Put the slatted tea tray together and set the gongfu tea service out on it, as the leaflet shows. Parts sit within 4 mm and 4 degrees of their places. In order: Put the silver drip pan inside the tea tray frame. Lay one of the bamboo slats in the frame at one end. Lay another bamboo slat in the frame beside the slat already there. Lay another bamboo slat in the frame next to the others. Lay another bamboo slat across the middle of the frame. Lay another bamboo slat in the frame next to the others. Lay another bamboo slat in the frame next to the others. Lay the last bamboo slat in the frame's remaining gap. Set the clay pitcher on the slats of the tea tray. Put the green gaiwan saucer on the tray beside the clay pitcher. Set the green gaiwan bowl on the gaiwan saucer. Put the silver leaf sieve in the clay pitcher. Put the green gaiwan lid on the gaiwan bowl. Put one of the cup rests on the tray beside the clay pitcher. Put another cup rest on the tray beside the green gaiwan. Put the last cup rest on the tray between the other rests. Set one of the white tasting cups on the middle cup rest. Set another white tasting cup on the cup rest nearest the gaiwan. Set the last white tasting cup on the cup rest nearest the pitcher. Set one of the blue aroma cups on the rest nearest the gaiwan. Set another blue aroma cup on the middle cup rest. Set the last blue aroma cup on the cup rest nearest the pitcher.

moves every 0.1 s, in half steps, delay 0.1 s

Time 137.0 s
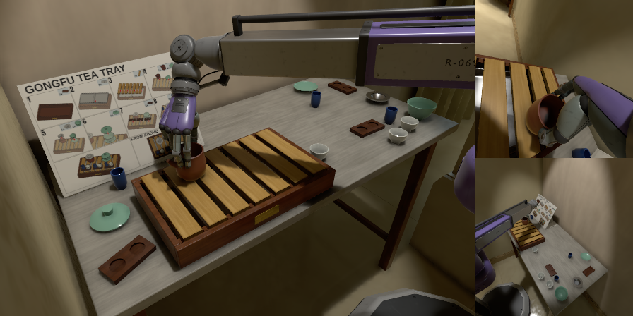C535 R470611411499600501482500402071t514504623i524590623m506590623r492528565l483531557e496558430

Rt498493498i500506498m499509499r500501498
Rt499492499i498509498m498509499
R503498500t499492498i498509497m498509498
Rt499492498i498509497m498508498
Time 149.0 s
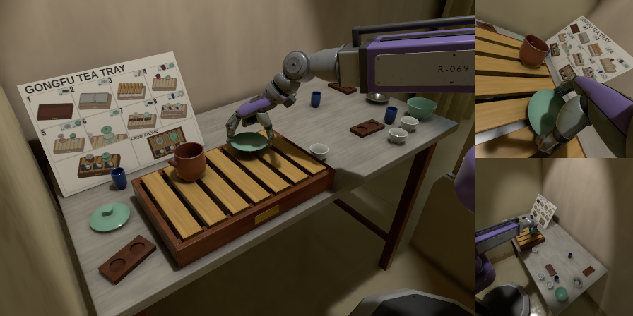C535 R507619436496600494402497520091t514496622i524602620m506603623r492528565l483531556e558565424

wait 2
R503498500
hold
R504500501
hold
R503498503t501516501i498493502m501490501r500500498
hold
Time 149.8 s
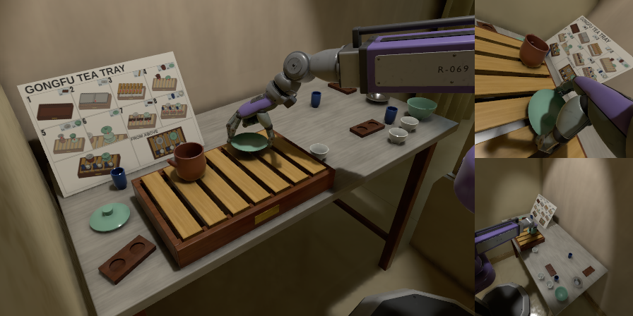C535 R507619436496600494402497519091t514496622i524602620m507603623r492528565l483531556e558565424

hold
R502500501503500500500
R502504501505500497500
R500510500505500497500
R500512500
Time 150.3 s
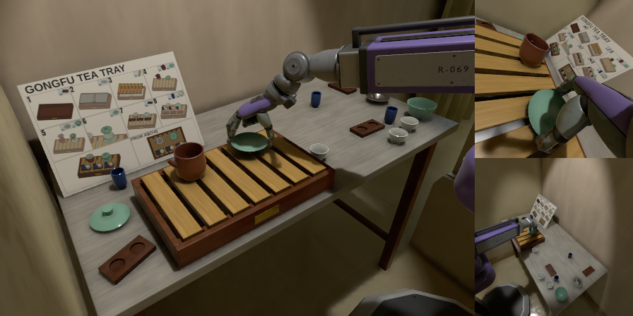C535 R507620436496600495402497519091t515496622i523602620m507603623r492528565l483531556e557565424

R502512501
R503510500
R503506500
Rt500516501i501493502m499490501
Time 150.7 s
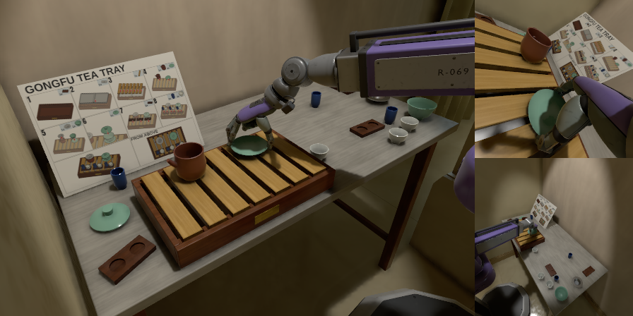C535 R507622437497600497402498519091t515496622i523602620m507603623r492528565l483531556e557567423

hold
hold
Rt497493499i500503499m501507498
hold
Rt498492499m502507498
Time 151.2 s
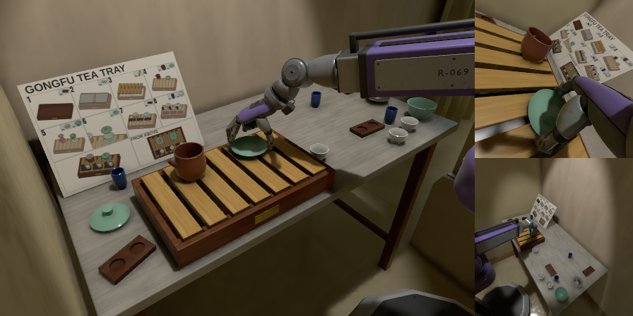C535 R507623436497600497402498519093t513494622i524603619m507605622r492528565l483531556e557567423

Rt499492499i500503499m500505499
Rt499495499i499503499m498502500
Ri499503499m497501500
Ri499503498m497501500
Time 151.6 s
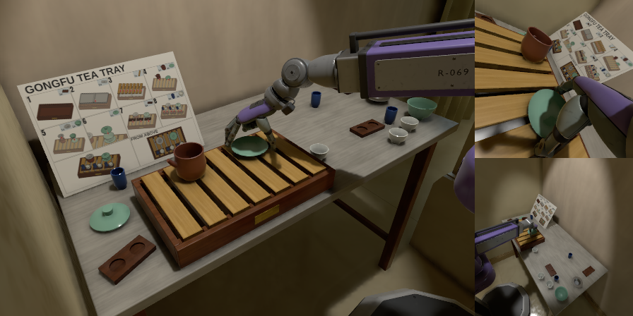C535 R507623436497600497402498519093t511485620i523607618m506611621r492528565l483531556e557567423

Rt500500499i499503498
Ri499503498
Ri500503498m500501500
Ri500503498m500501500
Ri500499500
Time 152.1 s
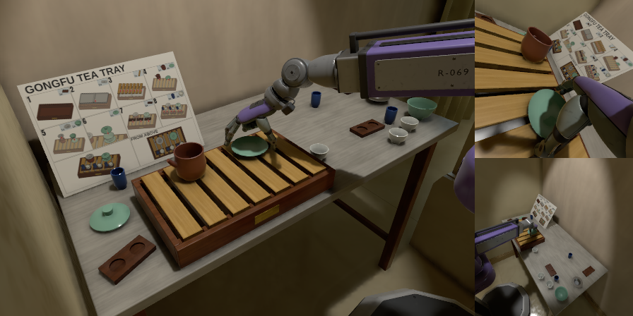C535 R507623436497600497402498519093t511485620i522611616m504612621r492528565l483531556e557567423

R502496501i500498501
R502480501
R503462503i500498501
R512446510
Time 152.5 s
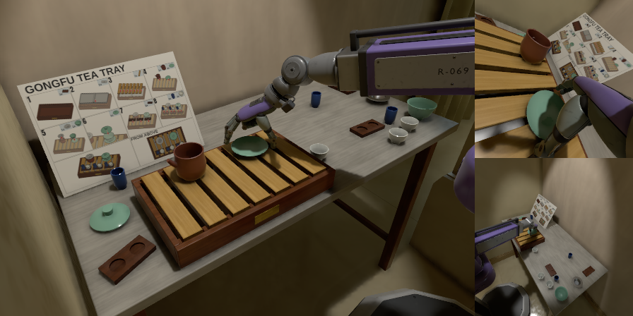C535 R507620437497600497402498519093t511485620i522610616m504613621r492528565l483531556e557566423

R523440522
R545458549501500498500
R567484573
R580500584
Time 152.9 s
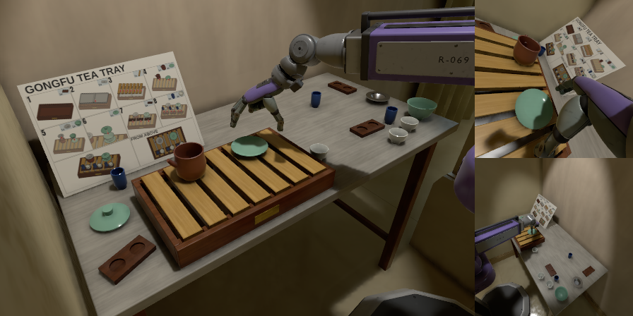C535 R513611444498600497402498519093t511485620i522609616m504613621r492528565l483531556e561558427

R583504584
R585506583
R587506580501500498500
R593504576
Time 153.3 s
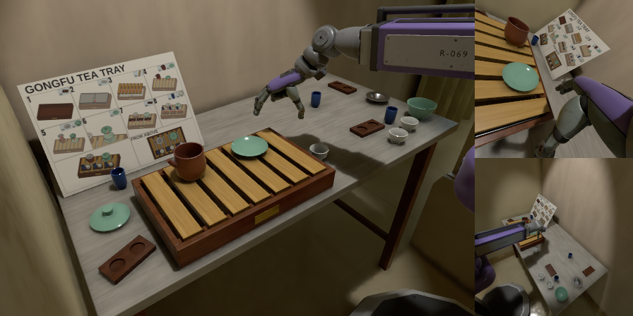C535 R530612461497600497402498519093t511485620i522609616m504613621r492528565l483531556e574559440

R595504571
R597506565
R601506560
R605504556503500497500
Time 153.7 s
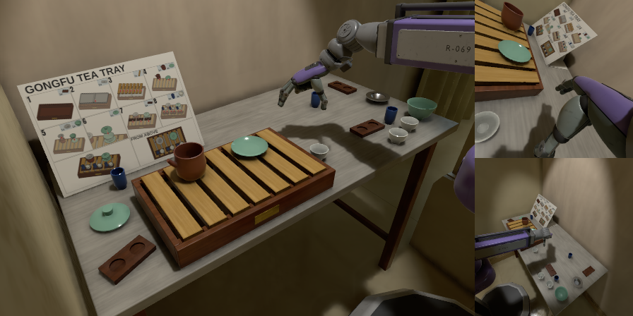C535 R549613475497600498402498519093t511485620i522609616m504613621r492528565l483531556e589559452

R606504551
R609504545
R610506541
R612506535
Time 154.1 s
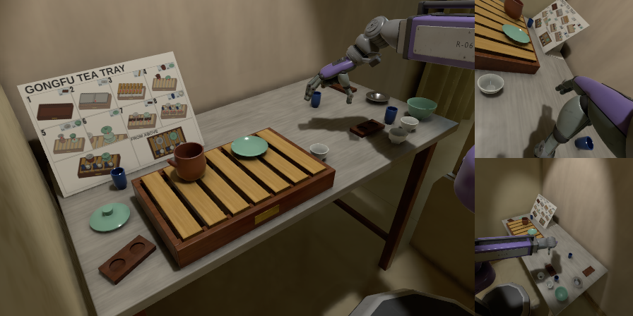C535 R571614485497600499402498519093t511485620i522609616m504613621r492528565l483531556e607560460

R613504531
R615504525
R615506519
R617506513501500496500
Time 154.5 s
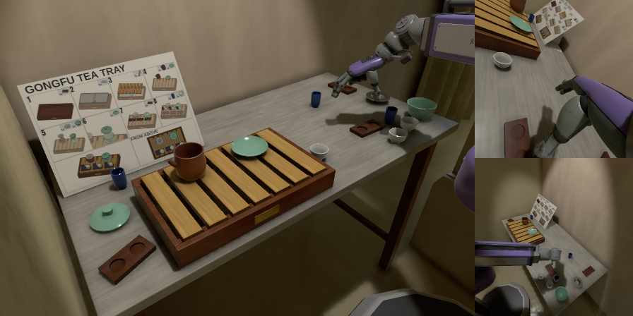C535 R595615491497600499402498519093t511485620i522609616m504613621r492528565l483531556e625561465

R616506509
R617506511
R616506515
R614506521
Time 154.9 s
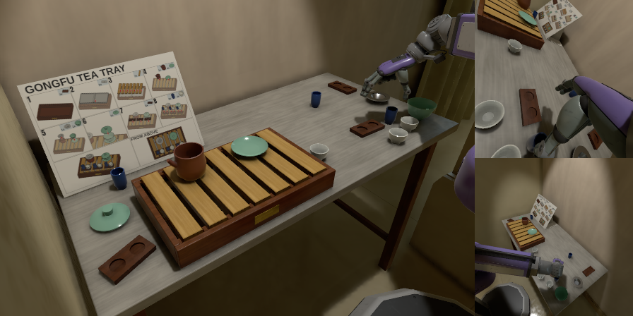C535 R619616494498600500402498519093t511485620i522609616m504613621r492528565l483531556e644562467

R613506528
R609506535
R605508540500500497500
R591508538
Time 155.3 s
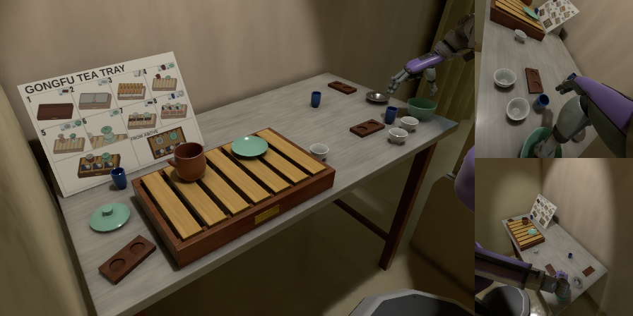C535 R642618500498600500402498519093t511485620i522609616m504613621r492528565l483531556e663563473

R575508535
R547514522
R522520511
R506514502
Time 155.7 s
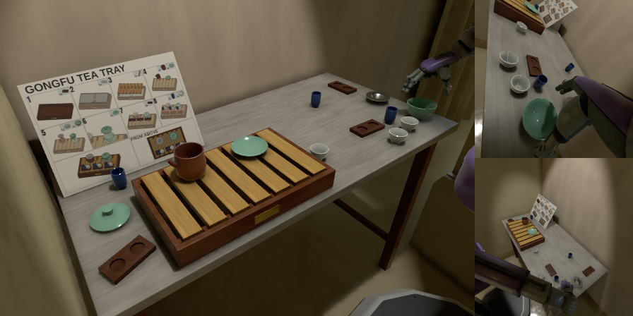C535 R655620506499600499402499519093t511485620i522609616m504613621r492528565l483531556e676565481

hold
R498500499501500498500
hold
hold
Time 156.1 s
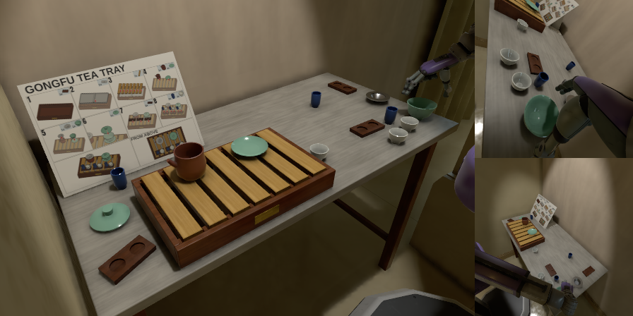C535 R656622506499600500402499519093t511485620i522609616m504613621r492528565l483531556e676567481

hold
hold
hold
R497498500
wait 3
R497510497t504505502i502495502m502492502r499503513l499501515
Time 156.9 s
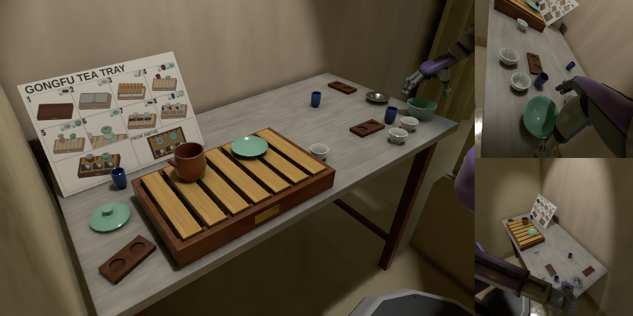C535 R655622506500600500402500519093t511485620i522609616m504613621r492528565l483531556e676567481

R496522499
R496532499t503504502i501496502
R498534499l500501502
R500530497l500501501
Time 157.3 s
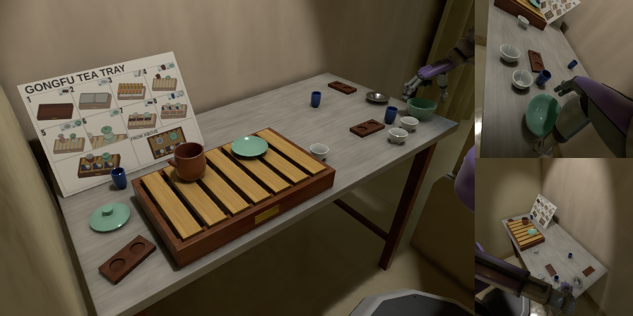C535 R654627506500600500402500519093t515490622i524604619m506606623r491531578l482532570e675570481

R500520500501500498500
hold
Rl500500501
hold
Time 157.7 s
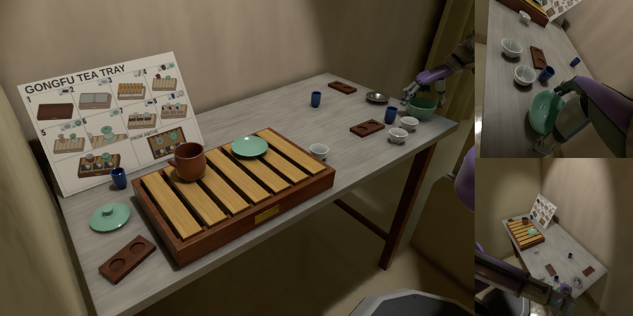C535 R655630506500600500402500519093t515490622i524604619m506605623r491532578l482532570e675574481

hold
Rt500504500i500497501m500496500
Rt500507500i500494502m500493500
Rt500510500i500491503m500490500
Rt500505500i500492502m500495500
Rt499500500i500505499m500495500
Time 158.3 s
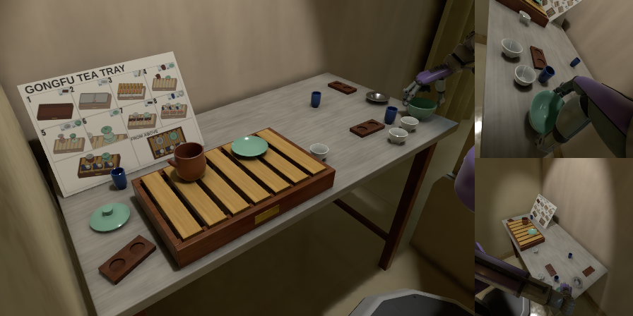C535 R655630506500600500402500519085t515498622i524598621m506597623r491532578l482532570e675574481

Rt500503500i500501500m500499500
Rt500509501i500498501m500497501r500499497l501500498
Rt501514501i500494502m500495501r500499496l502499496
R500500500t500512501m500493500r500499496
Rt500512500m500493500r500499496l502499496
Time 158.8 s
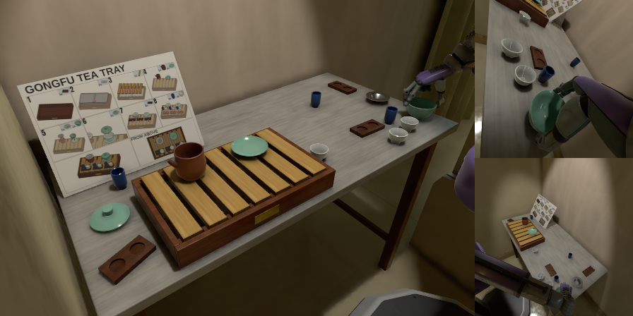C535 R655630506500600500402500519083t515499622i524599621m506596623r491531576l483532567e675574481

R498492499r500499496l501499496
R498474499r500499496l501499496
R498450499t500512501r500499496l501499496
R495426496r500499496l501500497
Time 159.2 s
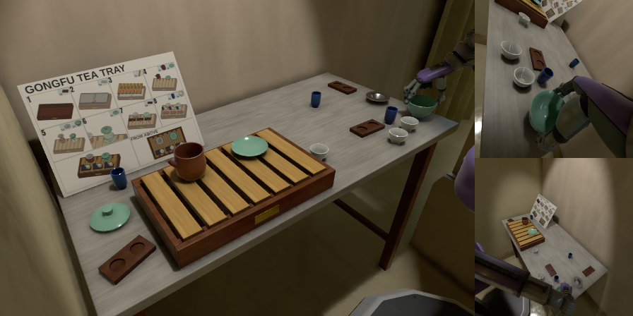C535 R654627506500600500402500519083t515499622i524599621m506596623r492530572l483530562e675572481

R479416490r500499496l501500497
R456420478r500499496
R429440469
R408466460r500500496l500501499
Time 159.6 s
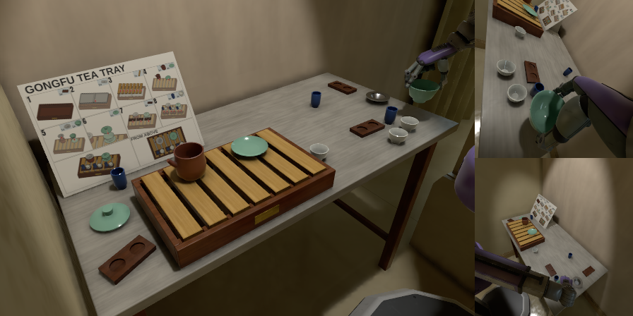C535 R648611503500600501402500519083t515499622i524599621m506596623r492528568l484530558e671559478

R393486462
R390492469
R389492479
R388490486r500500497
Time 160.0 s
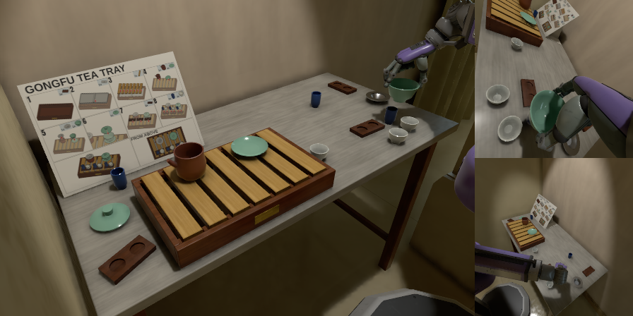C535 R627608496501600500402501519083t515499622i524599621m506596623r492528566l483531557e654555470

R386490489
R383492492
R384492491
R385492486
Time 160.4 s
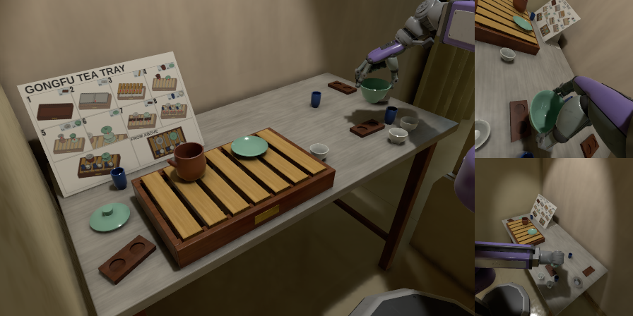C535 R603606494501600500402501519083t515499622i524599621m506596623r492528565l483531557e635553468

R385492481
R386492476500500503500
R388492470
R391494465
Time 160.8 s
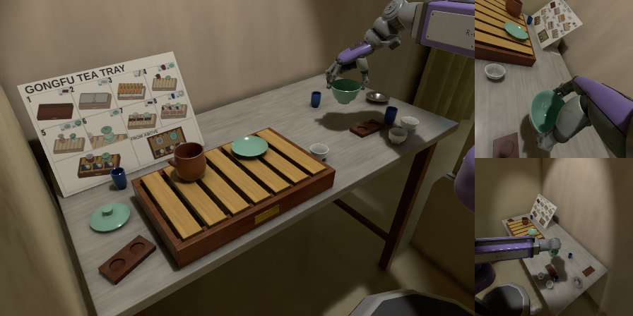C535 R580605490501600500402501519083t515499622i524599621m506596623r492528565l483531557e616552465

R392494460
R396492456
R397492451
R399492445
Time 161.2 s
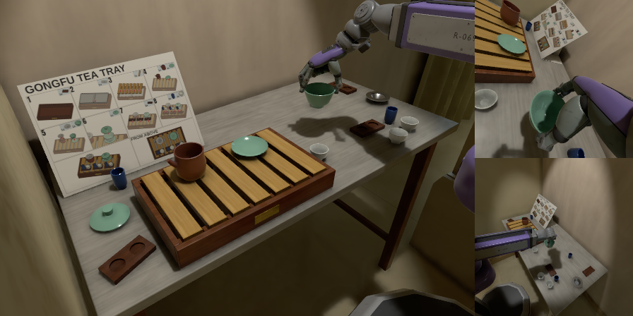C535 R558604481501600500402501519083t515499622i524599621m506596623r492528565l483531557e599551458

R403492441
R404492437
R408492432
R412492427
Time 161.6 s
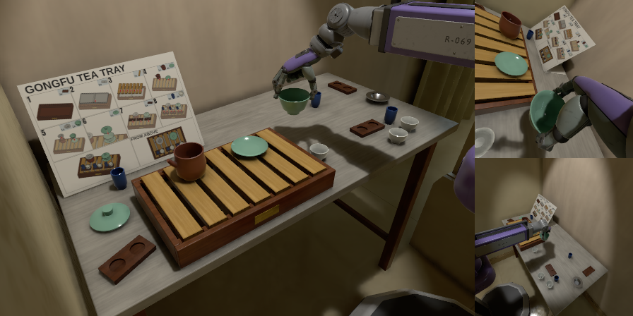C535 R537603469501600500402501519083t515499622i524599621m506596623r492528565l483531557e582550448

R416492423
R419492420
R424492417
R427490414t501512501i499496501
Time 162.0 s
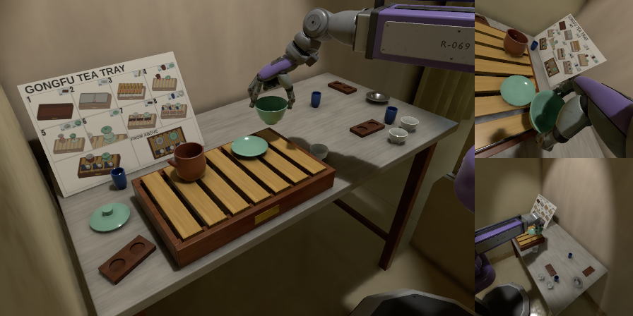C535 R520601452501600500402501519083t515499622i524599621m506596623r492528565l483531557e568549436

R437498420
R453514438
R470526461
R487528481
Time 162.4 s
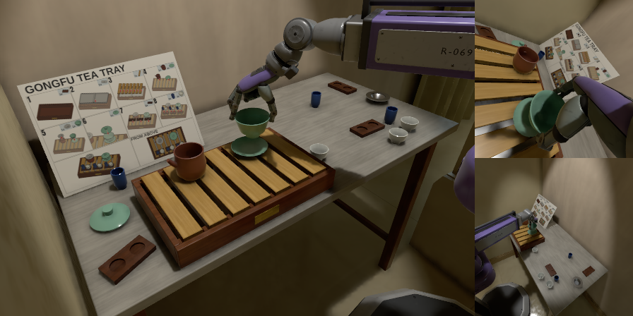C535 R508603437501600500402501519083t516499622i523599621m506596623r492528565l483531557e557550423

R498520496
R503508500
hold
hold
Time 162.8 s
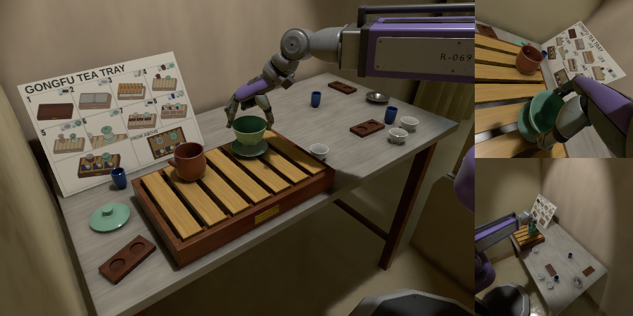C535 R506606436500600500402500519083t516499622i523599621m506596623r492528565l483531557e556554421

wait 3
R503498503
hold
R504498501
hold
Rt499512500i500496501
hold
hold
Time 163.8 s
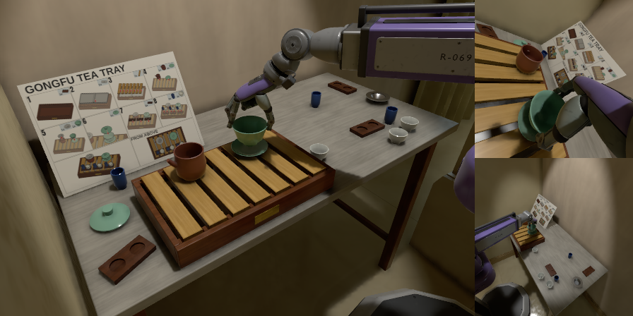C535 R507607436500600500402500519083t516499622i523599621m506596623r492528565l483531557e556554422

R503504503497500503500
R502512504495500503500
R502516504
R502516501
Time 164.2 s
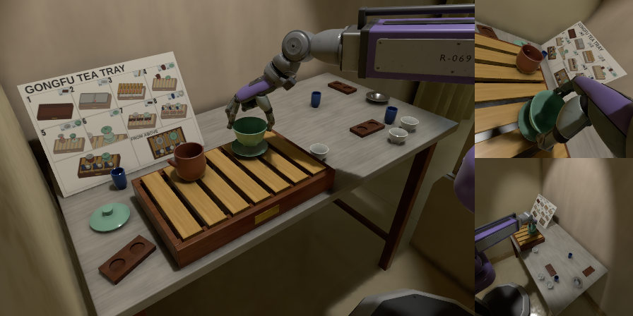C535 R507608436499600498402499519083t515499622i524599621m506596623r492528565l483531557e557555423

R503514500
R503510500
R502504501
hold
